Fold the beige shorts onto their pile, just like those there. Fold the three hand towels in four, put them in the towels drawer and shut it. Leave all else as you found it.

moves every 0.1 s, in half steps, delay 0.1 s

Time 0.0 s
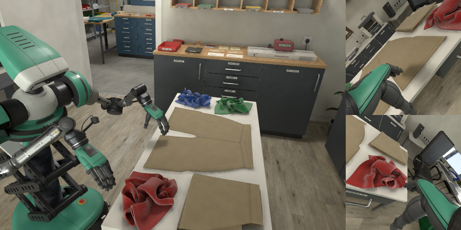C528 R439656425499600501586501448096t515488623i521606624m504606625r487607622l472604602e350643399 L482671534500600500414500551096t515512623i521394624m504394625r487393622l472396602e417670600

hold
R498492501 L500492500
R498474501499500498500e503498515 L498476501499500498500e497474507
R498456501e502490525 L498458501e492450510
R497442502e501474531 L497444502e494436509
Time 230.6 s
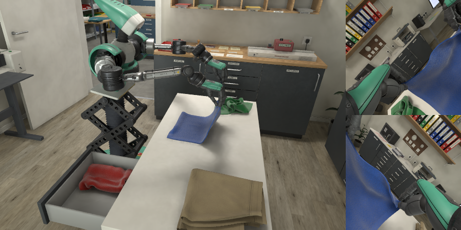C528 R561626523530595493595470502001t515538625i521554627m503554626r487547622l472549609e440594515 L577622588530595493417529548000t515453624i523444627m505454624r488453622l472451610e515598683

R537498491498500494500 L537498491497500495500
R537498491 L535500492500500496500
R535498492498500497500 L535500492500500496500
R533500493498500494500 L532498491498500494500
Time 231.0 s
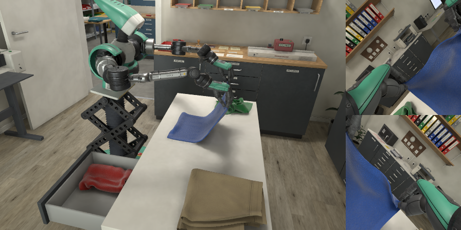C528 R569626521532594492595468503001t515538625i521554627m503554626r487547622l472549609e447595518 L585622586532594492418532548000t515453624i523444627m505454624r488453622l472451610e514598678

R529500493 L531498492e497492481
R525498494498502497500e522496512 L526498493498500497500
R520496494498500497500e514494510 L521498496498500497500
R517496496 L514500496
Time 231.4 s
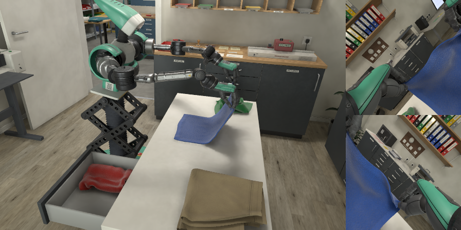C528 R575626519535593491594465503001t515538625i521554627m503554626r487547622l472549609e451595521 L592622585535593491419535547000t515453624i523444627m505454624r488453622l472451610e514597674

R509500496499500498500 L511500498501500497500
R506500498
L502498499
hold
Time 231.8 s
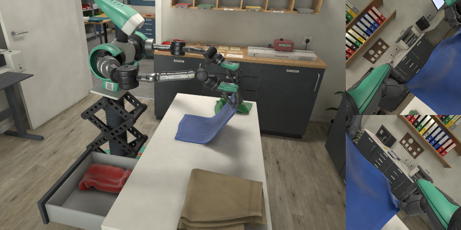C528 R577626518536593491593464503001t515538625i521554627m503554626r487547622l472549609e453595522 L594622584536593491420536548000t515453624i523444627m505454624r488453622l472451610e513597673

hold
hold
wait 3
R498500501 L498502501
R496504500 L496504500
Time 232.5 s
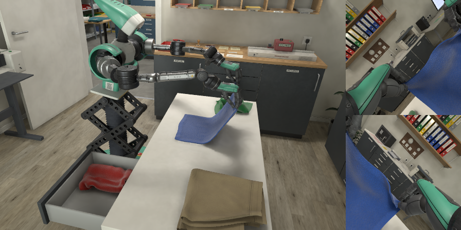C528 R577626518536593491593464503001t515538625i521554627m503554626r487547622l472549609e453595522 L594622584536593491420536548000t515453624i523444627m505454624r488453622l472451610e513597673

R489508502501500502500 L489508502499500503500
R485512503502500503500 L486510504500498504500
R480516506500500504500 L480514506500498504500
R474518507502500506500 L474518507500500504500
